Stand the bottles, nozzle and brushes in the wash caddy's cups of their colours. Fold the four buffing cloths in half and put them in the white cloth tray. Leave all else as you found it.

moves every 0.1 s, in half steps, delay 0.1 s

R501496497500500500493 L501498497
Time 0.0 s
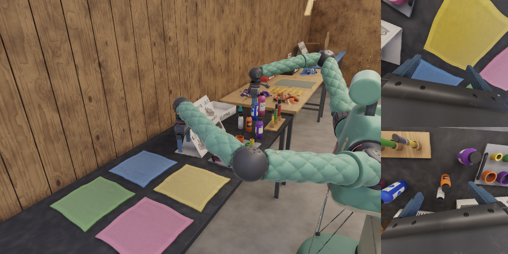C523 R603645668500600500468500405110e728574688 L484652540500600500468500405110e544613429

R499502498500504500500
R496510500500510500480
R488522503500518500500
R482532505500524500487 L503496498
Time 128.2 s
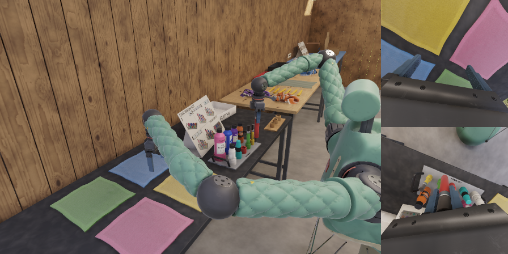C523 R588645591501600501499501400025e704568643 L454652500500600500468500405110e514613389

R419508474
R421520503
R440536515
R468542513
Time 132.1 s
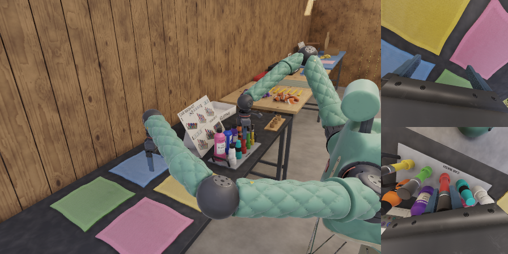C523 R570667588500600500499500400025e674560640 L454652500500600500468500405110e514613389

hold
R502496496
hold
hold
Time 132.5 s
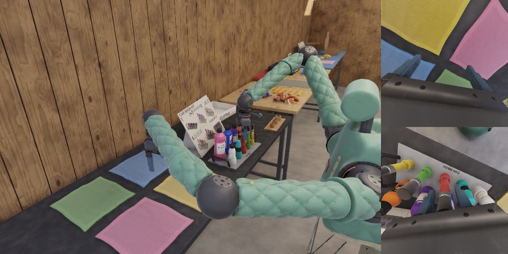C523 R570667588500600500499500400048e674561640 L454652500500600500468500405110e514613389

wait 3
R502494499
R502492499
R501490497e483492499 Le495502510
R501486497e481488500
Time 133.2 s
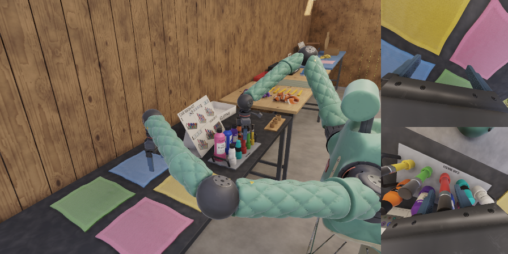C523 R570666588500600500499500400048e675560640 L454652500500600500468500405110e514613389

R501484497e481484500 Le494498509
R503482498e483486499 L502500496e494500509
R502478499e483482499 Le494498509
R501476497e483480499 Le494496509
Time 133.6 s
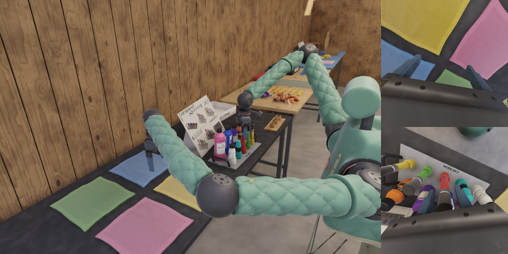C523 R570663588500600500499500400048e675557640 L454652500500600500468500405110e513611389

R501474497e483476499 Le494494509
R502472496e483474499 L501500497e494492509
R502466499e484470501 Le494490509
R502464499e483470499 Le494490509
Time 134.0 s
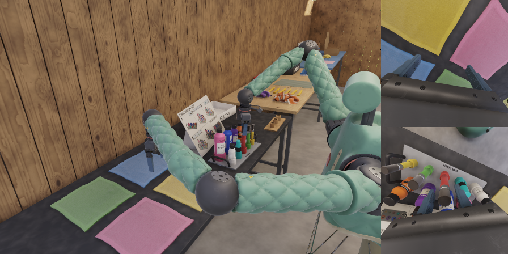C523 R570658588500600500499500400048e675553640 L454652500500600500468500405110e513608388

R502464499e483468499 Le494490509
R502462496e481466500 Le494488509
R501460497e481462500 Le494486509
R501460497e481462500 Le494486509
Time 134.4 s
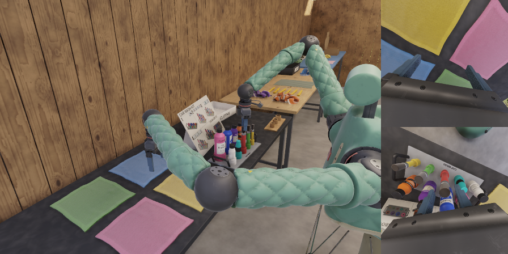C523 R570651588500600500499500400048e675546640 L454652500500600500468500405110e513604388

R502456499e483460499 Le494486509
R503454498e483458499 Le494484509
R502452496e483458499 Le493484512
R501452497e483458499 Le493484512
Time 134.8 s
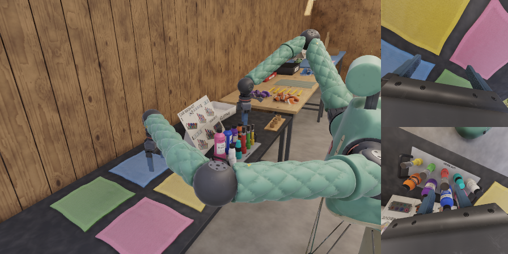C523 R570642588500600500499500400048e675537640 L454652500500600500468500405110e512600387

R501452497e483458499 Le493486512
R502448499e484456498 Le493484512
R503448498e484458498 Le493484512
R502450496e483460499 L503498498e493486512
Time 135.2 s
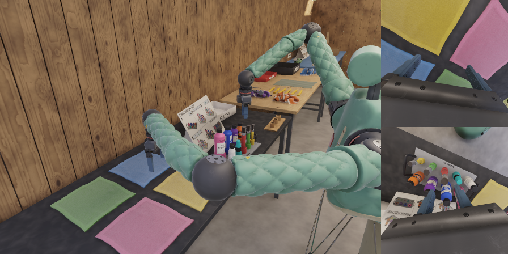C523 R570632588500600500499500400048e675528640 L454652500500600500468500405110e511595387

R501454497e481460500 Le494484513
R501458497e480458499 Le494484513
R502460499e480460499 Le494486513
R502458496e481460500 Le494486513
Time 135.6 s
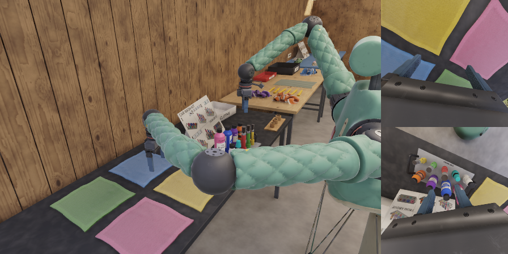C523 R570624588500600500499500400048e675520639 L454652500500600500468500405110e511590386

R502454496e481458500 Le494484513
R502452496e480456499 Le494484513
R502454499e480458499 Le495486515
R502454499e480458499 Le495484515
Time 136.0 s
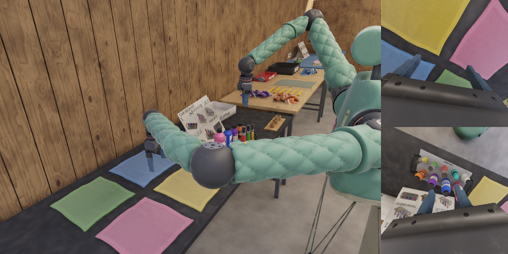C523 R570615588500600500499500400048e676511640 L454652500500600500468500405110e511586387

R501456497e480460499 Le495484515
R502458496e480462499 Le495486515
R502458496e481462500 Le495488515
R503456498e481460500 Le496486517
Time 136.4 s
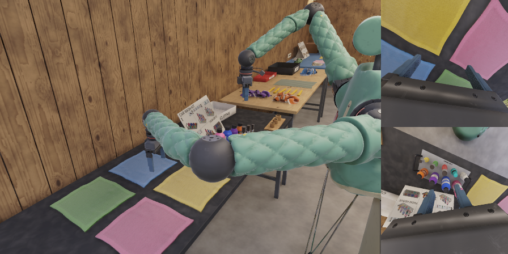C523 R570606588500600500499500400048e676502639 L454652500500600500468500405110e510581387

R502456499e478458500 Le496486517
R501456497e478456500 Le496484517
R501456497e478456500 Le496484517
R502458496e478458500 L501496497e496484517
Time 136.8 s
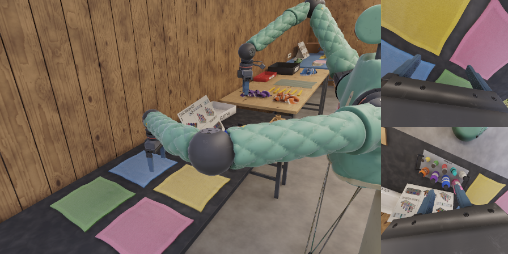C523 R570598588500600500499500400048e676494640 L454652500500600500468500405110e510576387

R502458496e478460500 Le498486518
R502460496e478460500 Le498486518
R502462499e477460501 Le498486518
R502466499e477466501 Le498488518
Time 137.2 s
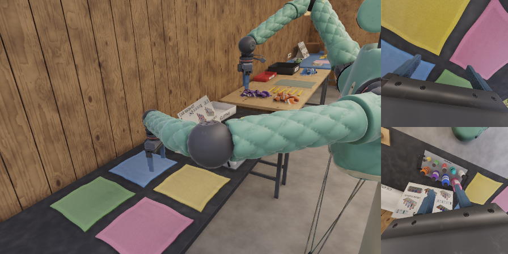C523 R570590588500600500499500400048e675485640 L454652500500600500468500405110e510572388

R502468496e478470500 Le498492518
R502472496e480476499 Le498496518
R502472496e480476499 Le496496517
R503474498e480478499 L501494497e496496517
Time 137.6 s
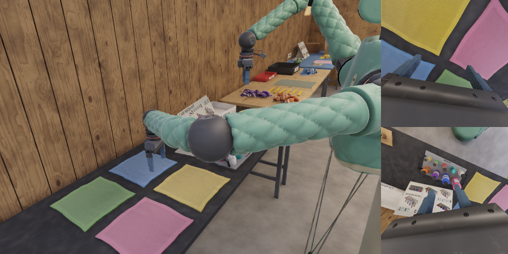C523 R570584588500600500499500400048e675479640 L454652500500600500468500405110e510568389

R502476496e480480499 Le496498517
R502480496e478486500 Le496500517
R501484497e478488500
R502486499e478490500
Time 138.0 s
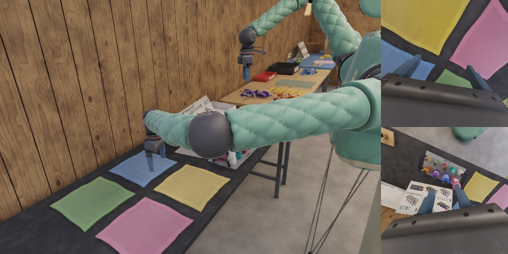C523 R570581588500600500499500400048e675475640 L454652500500600500468500405110e510566390

Re480492499
R502492496
L503496498
hold
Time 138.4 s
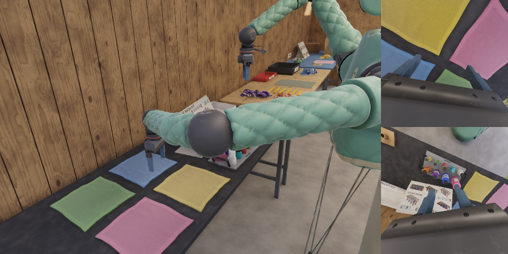C523 R570579588500600500499500400048e675473640 L454652500500600500468500405110e510565390

hold
hold
B501501499
B503506497
B506515493
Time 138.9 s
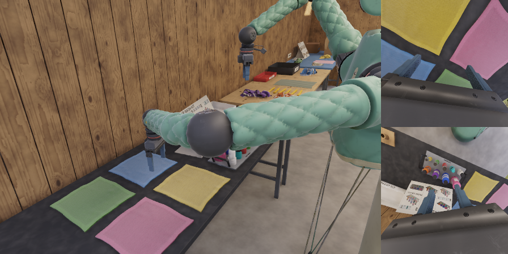C523 R570579588500600500499500400048e675473639 L454651500500600500468500405110e510565390

B509524488
B513532484
B517539481
B521547478
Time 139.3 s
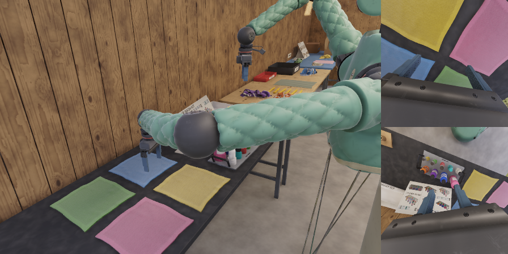C523 R567579583500600500495500400048e673472632 L447651499500600500464500407110e501565387

B523552475
B525557472
B526560470
B528563469
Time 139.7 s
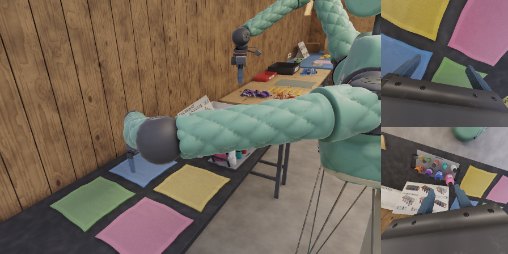C523 R558579574500600500487500401048e669473615 L433652499500600500457500410110e480565384

B528564469
B529565468
B528564469
B527560471
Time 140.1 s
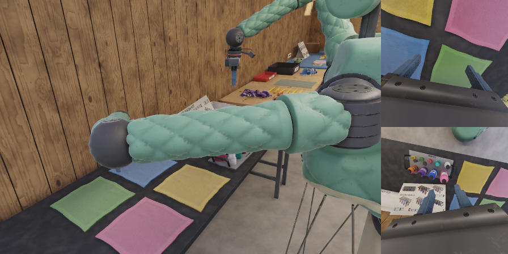C523 R549579563500600500478500402048e663473595 L417651500500600500449500414110e453565381

B524556473
B522551475
B519544479
B516537482
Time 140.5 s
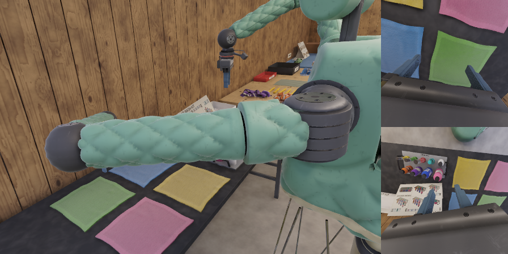C523 R539579555500600500471500404048e656473577 L403652502500600500443500418110e429565381

B513530485
B509520490
B505511495
hold
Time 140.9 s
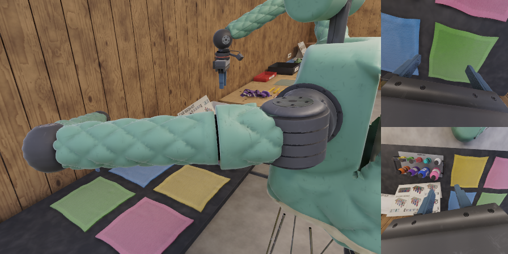C523 R534579551500600500468500405048e651473568 L396652503500600500440500420110e416565382

hold
hold
hold
hold
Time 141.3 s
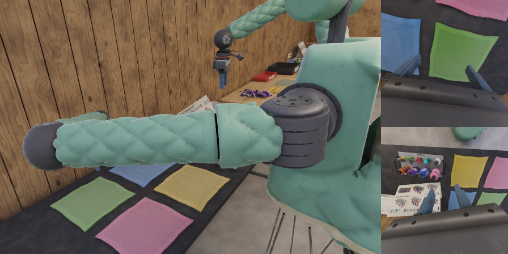C523 R535579551500600500467500405048e651473567 L397651504500600500440500420110e415565381

hold
hold
hold
hold
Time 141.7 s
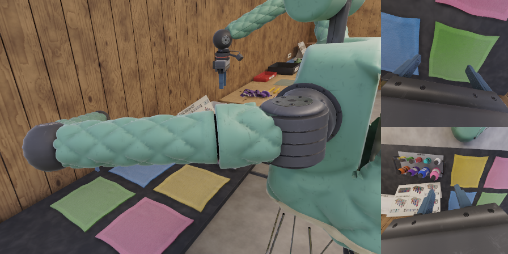C523 R534579551500600500468500405048e650473567 L396652504500600500440500420110e415565382

L503496497
hold
R501498498
R503496503
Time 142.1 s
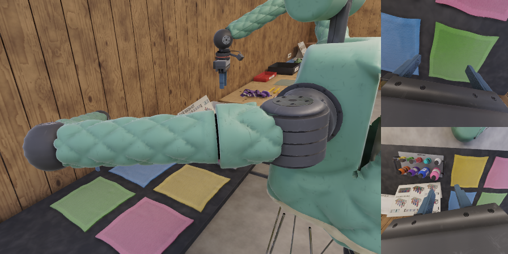C523 R535579552500600500467500405048e651473567 L397651504500600500440500420110e415565382

R506494505
R512494507502502501500
R515494510
R516494513500502503500e502502501
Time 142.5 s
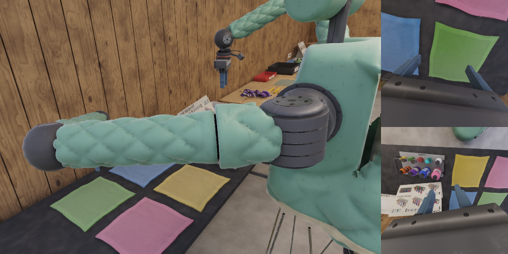C523 R536579553500600500467500406048e653474567 L397652504500600500440500420110e415565382

R516492515
R519492518502502501500
R522494520502504501500
R524492522500504503500e514508501
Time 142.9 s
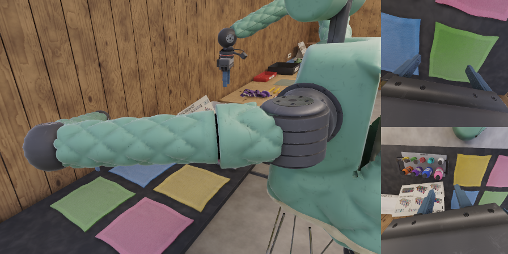C523 R540578557498600501466500406048e658475567 L397652504500600500440500420110e415565382

R526494521e516508500
R528492523500502503500e520512501
R530496524500504503500e522516505
R533496526500504503500e525518504
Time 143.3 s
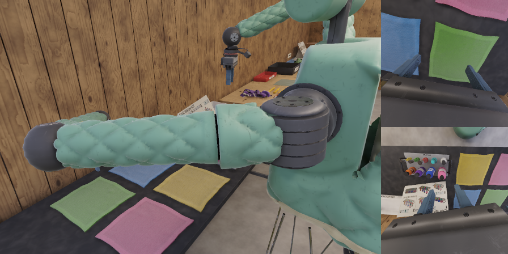C523 R545578563496600500464499407048e666479566 L397652504500600500440500420110e415565382

R534498525500504503500e526520503
R535498523500502503500e526522503
R535500523499502504500e529524503
R537502525499502504500
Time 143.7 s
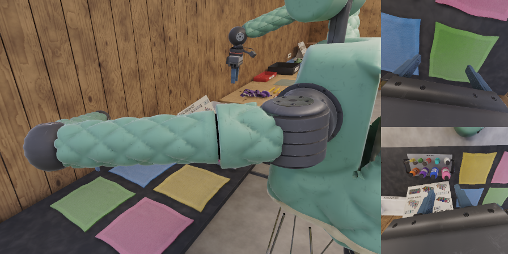C523 R552578569494600500462497408048e676484565 L397652504500600500440500420110e415565382

R537506524497502503500
R536508522497502503500
R535510520497502503500
R535514518496500505500
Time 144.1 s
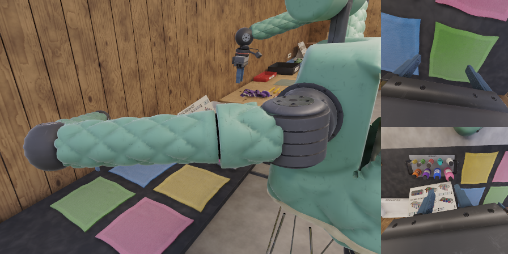C523 R559580574490599498460494408048e686492565 L397652504500600500440500420110e415565382

R533516516496500505500
R531518512496498505500
R528520510496498505500e522550510
R525524507496496505500e521558515
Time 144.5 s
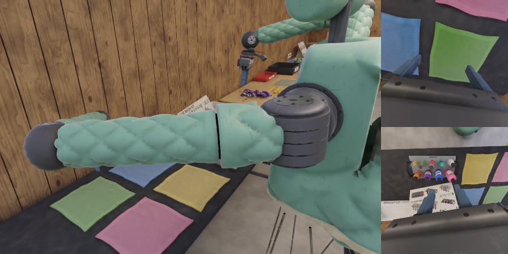C523 R565584578486599494462490408048e696502565 L397652504500600500440500420110e415565382

R522528505496496505500e519564518
R517528504495496506500e516568518
R513530500495494506500e512574520
R508534496495492506500e508586525
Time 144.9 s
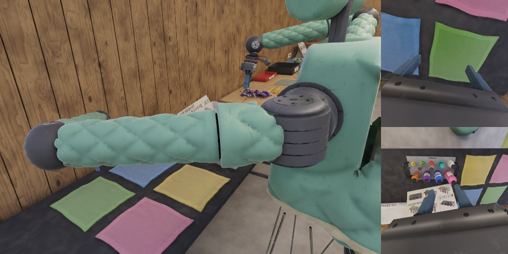C523 R569590580482598490465484408048e702513565 L397652504500600500440500420110e415565382

R503534493493490505500e503592528
R498534490493490505500e499594530
R492536488495488506500e489598532
R487534484496488505500e485602534
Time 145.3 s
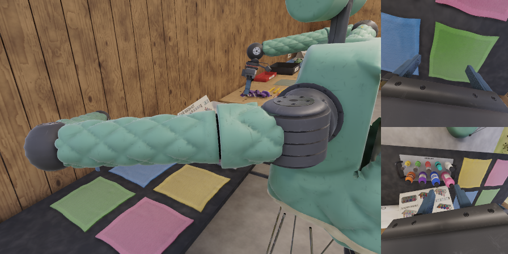C523 R569598579479597484472479406048e705527567 L397652504500600500440500420110e415565382

R482534481496486505500e480602535
R478534477496484505500e478600534
R473532476495484506500e471592533
R469530475496484505500e464590535
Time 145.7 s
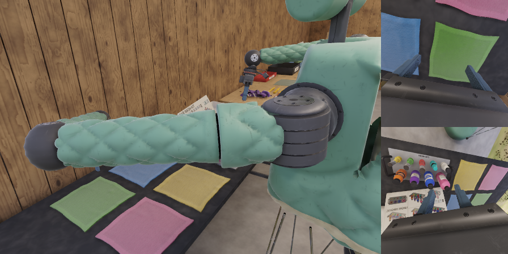C523 R565606576477595479483475405048e704542572 L397652504500600500440500420110e415565382

R466526472498482506500
R461528469499480504500
R460524467499480504500e447576534 Le500508516
R458522466499480504500e441566535
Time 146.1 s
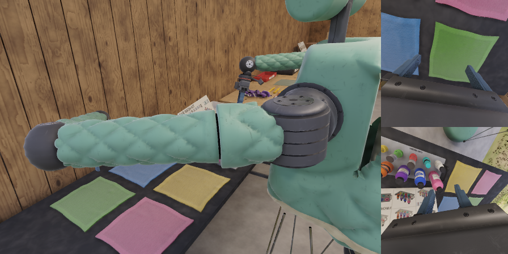C523 R557612570477594474496473404048e698555577 L397652504500600500440500420110e415565382

R453520462501476506500e436560535
R447522457502476504500e426562538
R450516460500478503500e428548535
R453512462502478501500e428542532
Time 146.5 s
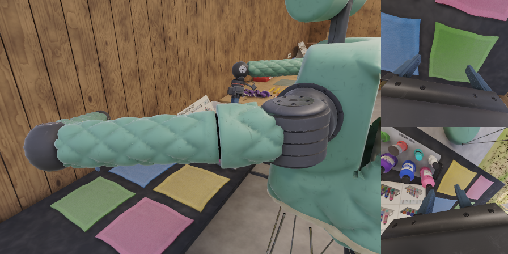C523 R548617563479593471512473404048e687566583 L397652504500600500440500420110e415565381

R456510462503476503500e429536530
R456508462505478504500e426526528
R456506462506478502500e426524528
R455504461506478502500e422520527
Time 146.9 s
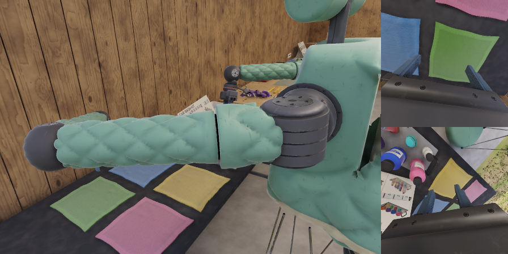C523 R538620556482594470528475407048e675571588 L397652504500600500440500420110e415565381

R456504462507476501500e417516526
R458500466507478501500e422506524
R458500466507478501500e423502523
R464500468510480500500e425498519
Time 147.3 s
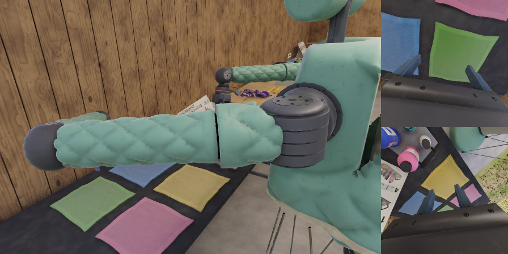C523 R529621549487595472543480412048e661573593 L397652504500600500440500420110e415565381

R465498470510480500500e422494517
R467496471510482500500e426492515
R467496471510482500500e427490513
R470496473511482499500e430484513
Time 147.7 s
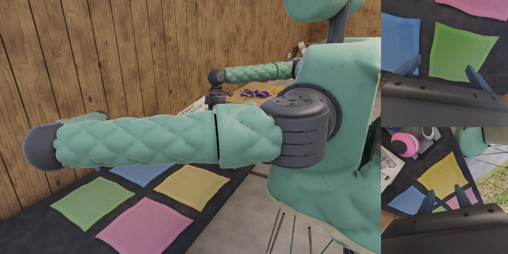C523 R521621544491597477555486418048e648571597 L397652504500600500440500420110e415565381

R472494475510482498500e432484512
R475494480510484498500e437486508
R477494481511484499500e438480507
R478496482511486499500e439480505
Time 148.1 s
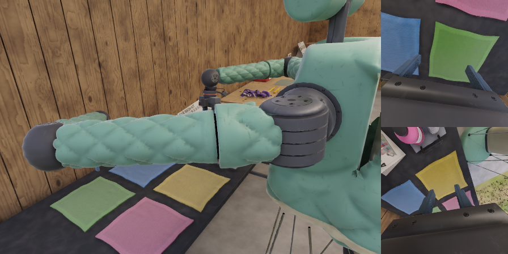C523 R516621539495598483565490424048e636567599 L397652504500600500440500420110e415565381

R481494482510486498500e447478506
R484494485510488498500e451480504
R484492487508488499500e455480502
R486494489508488499500e452478500
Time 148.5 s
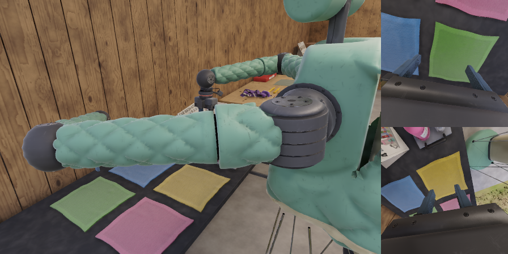C523 R512621537497599489572495430048e627562600 L397652504500600500440500420110e415565381

R488494490508490499500e459482500
R488494490508492499500e457484499
R489492491508492499500e464482500
R493496492507494498500e467488499
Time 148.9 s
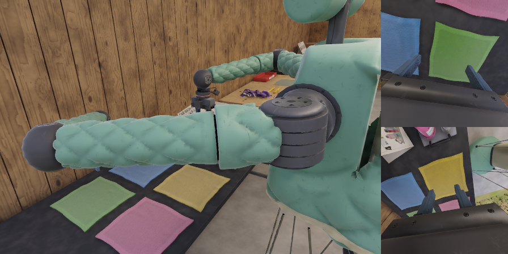C523 R509620535498600495576498435048e620557600 L397651504500600500440500420110e415565381

R495496493506494499500e473492499
R494494495504496498500e473494499
R497494495504496498500e477494500
R497496495e480496499
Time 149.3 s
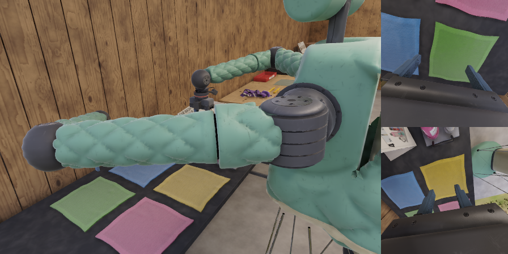C523 R507620535500600498579499438048e616554600 L397652504500600500440500420110e415565381

R498494496503498500500
hold
hold
R500498497 L503498497
R500504497 L510500498500504500500
